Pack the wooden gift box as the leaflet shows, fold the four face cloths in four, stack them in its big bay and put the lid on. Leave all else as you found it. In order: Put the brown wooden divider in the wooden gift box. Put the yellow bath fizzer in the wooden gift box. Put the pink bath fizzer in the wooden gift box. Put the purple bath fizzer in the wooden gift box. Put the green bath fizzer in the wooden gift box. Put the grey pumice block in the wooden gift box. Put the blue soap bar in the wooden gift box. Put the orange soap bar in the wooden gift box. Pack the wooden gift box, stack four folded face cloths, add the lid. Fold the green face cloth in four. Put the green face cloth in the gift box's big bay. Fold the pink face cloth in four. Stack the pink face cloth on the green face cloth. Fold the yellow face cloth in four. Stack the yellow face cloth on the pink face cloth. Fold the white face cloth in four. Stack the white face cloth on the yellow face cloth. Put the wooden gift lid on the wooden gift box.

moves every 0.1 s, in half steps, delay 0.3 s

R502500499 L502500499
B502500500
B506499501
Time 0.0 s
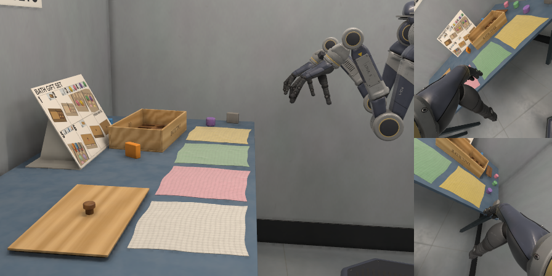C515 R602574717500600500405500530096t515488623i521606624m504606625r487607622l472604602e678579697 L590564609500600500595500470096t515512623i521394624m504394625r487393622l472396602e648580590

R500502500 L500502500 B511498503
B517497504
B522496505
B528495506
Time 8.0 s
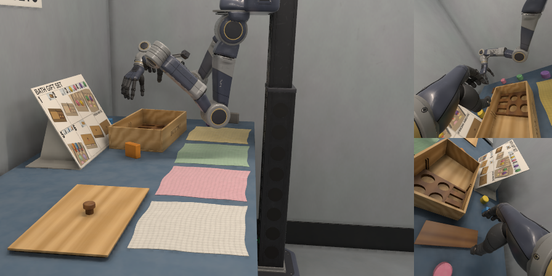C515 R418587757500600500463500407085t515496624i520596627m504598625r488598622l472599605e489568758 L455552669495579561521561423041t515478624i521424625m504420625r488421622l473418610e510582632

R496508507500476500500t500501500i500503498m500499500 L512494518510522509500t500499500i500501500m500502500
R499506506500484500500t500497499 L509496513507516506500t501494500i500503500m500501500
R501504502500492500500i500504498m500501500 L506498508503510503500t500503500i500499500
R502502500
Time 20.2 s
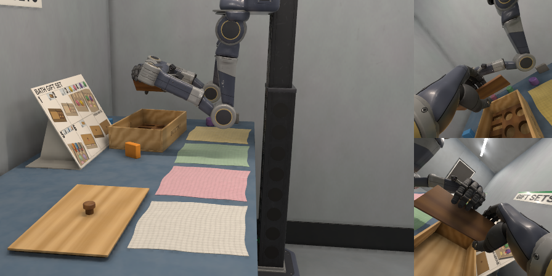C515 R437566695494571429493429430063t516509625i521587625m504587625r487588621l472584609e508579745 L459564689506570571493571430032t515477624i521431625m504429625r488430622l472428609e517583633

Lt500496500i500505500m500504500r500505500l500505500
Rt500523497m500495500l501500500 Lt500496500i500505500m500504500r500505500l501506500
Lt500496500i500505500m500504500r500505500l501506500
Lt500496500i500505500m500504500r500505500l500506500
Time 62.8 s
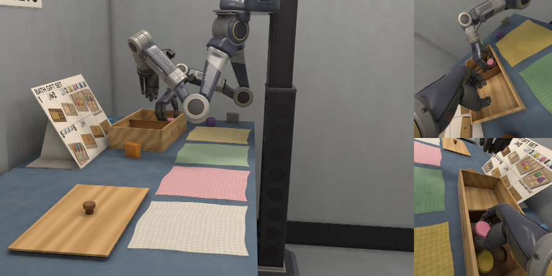C515 R463606704516597480430497428038t515520624i521572625m504574625r488567621l473569610e543582735 L450571656500600500491500400030t515476624i521431625m504431625r488430621l473428609e493573608

R502512500
R502512500
R502512500
R500510500
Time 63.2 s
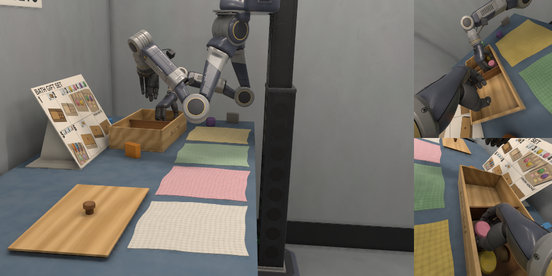C515 R463609704516597480430497428038t515520624i521572625m504574625r488567621l473569610e544582734 L450571656500600500491500400030t515476624i521431625m504431625r488430621l473428609e493573608

R500508500
R502506500t501517497m500495499
R502504500
hold
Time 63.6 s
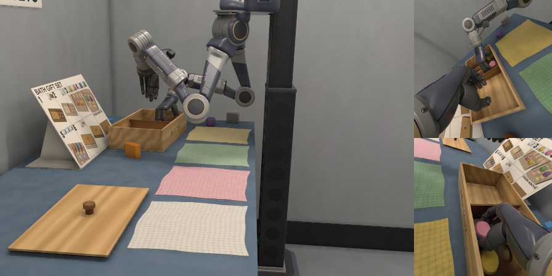C515 R463612704516597480430497428038t515520624i521572625m504574625r488567621l473569610e545582734 L450571656500600500491500400030t515476624i521431625m504431625r488430621l473428609e493573608

hold
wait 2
Rt500509499i500494499m500498499
Rt500500499i500499500m500499500
Rt500499500i500502500m500502500r500502500l500502500
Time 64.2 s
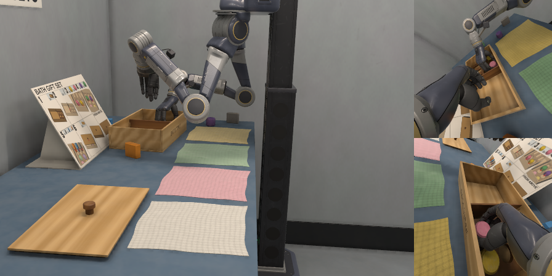C515 R463612704516597480430497428038t515520624i521572625m503573625r488567621l473569610e545582734 L450571656500600500491500400030t515476624i521431625m504431625r488430621l473428609e493573608

Rt500498500i500503500m500503500r500503500l500503500
Rt500497500i500504500m500504500r500505500l500505500
Rt500495500i500506500m500506500r500510500l500510500
Rm500504500r500511500l500510500
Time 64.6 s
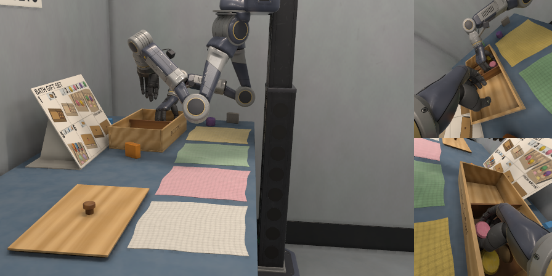C515 R463612704516597480430497428042t515517624i521574626m503575625r488568622l473569610e545582734 L450571656500600500491500400030t515476624i521431625m504431625r488430621l473428609e493573608

Rt500498500l500509500
hold
Rm501500500
hold
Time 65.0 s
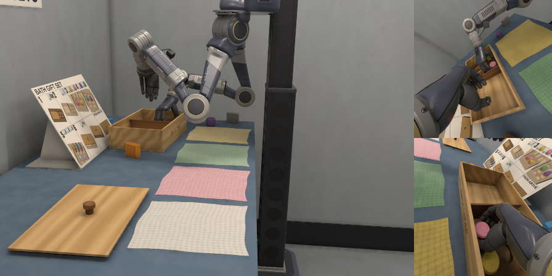C515 R463612704516597480430497428052t515513624i521580626m503580625r488579622l473580610e545582734 L450571656500600500491500400030t515476624i521431625m504431625r488430621l473428609e493573608

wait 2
R502496500
R502488500
R502478500
R500468500
R500456498
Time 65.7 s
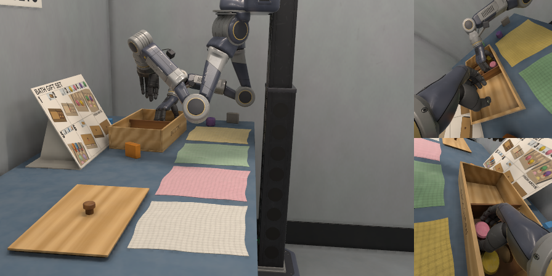C515 R463612704516597480430497428052t515513624i521580626m504580625r488581621l473584610e545582734 L450571656500600500491500400030t515476624i521431625m504431625r488430621l473428609e493573608

R502446499
R502442500
R505442503t500496500i500504500m500504500r500504500l500504500
R516454517502498500500t500494500i500506500m500506500r500506500l500505500
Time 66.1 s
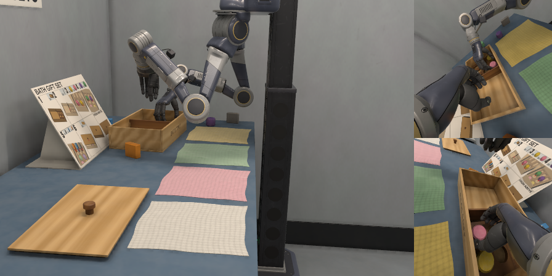C515 R463603704516597480430497428052t515513624i521580626m504580625r488581621l473583610e541582735 L450571656500600500491500400030t515476624i521431625m504431625r488430621l473428609e493573608

R531470533503496503500
R545484549505494505500
R554496561507494506500
R559502567507494506500
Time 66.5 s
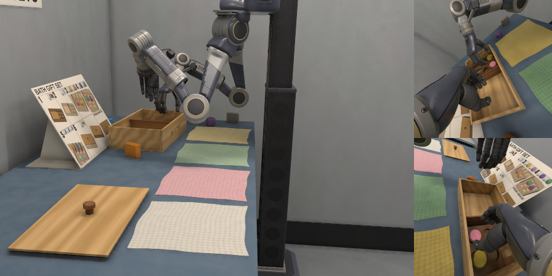C515 R464592705516597481431497428058t515510624i521584626m504584625r488584622l473588610e538583736 L450571656500600500491500400030t515476624i521431625m504431625r488430621l473428609e493573608

R562502565507492506500l500501500
R562502565507492506500e523488460
R558502564507492506500
R550504554507494504500
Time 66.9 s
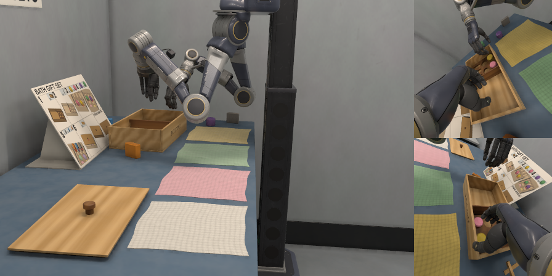C515 R475590718512598485434497425064t514507624i521586626m504586625r488587621l473588609e546581731 L450571656500600500491500400030t515476624i521431625m504431625r488430621l473428609e493573608

R541504543505494503500e519496505
R537502540505494503500e530496528
R541502543505494503500e537492532
R545502551505496503500e543486532
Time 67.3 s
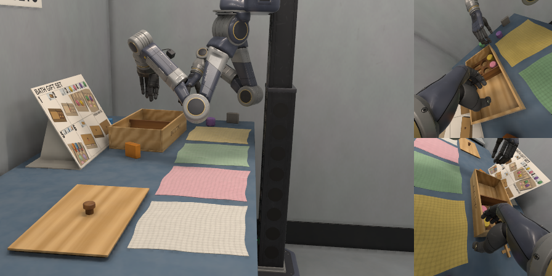C515 R487590732507599491438497422064t515507624i521586626m504586625r488587621l473588609e550579723 L450571656500600500491500400030t515476624i521431625m504431625r488430621l473428609e493573608

R550502556507494504500e548482531
R554504561509494506500e548480529
R553510559507494506500e552476524
R540522545505496503500e553470518
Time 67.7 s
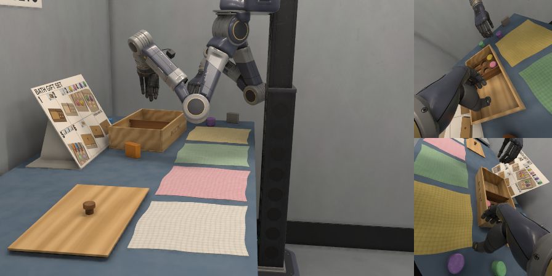C515 R496590741504600494441498419064t515507624i521586626m504586625r488587621l473588609e559577729 L450571656500600500491500400030t515476624i521431625m504431625r488430621l473428609e493573608

R524538527504498501500e554464514
R512550511e556460516
R503554503e552460522
R502546500e537468518
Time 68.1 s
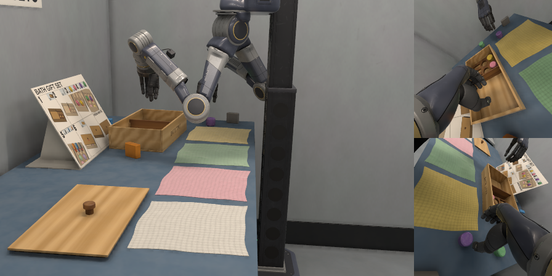C515 R506592754500600499445499417064t515507624i521586626m504586625r488587621l473588609e570572735 L450571656500600500491500400030t515476624i521431625m504431625r488430621l473428609e493573608

R502530500e519484507
R502514500
hold
hold
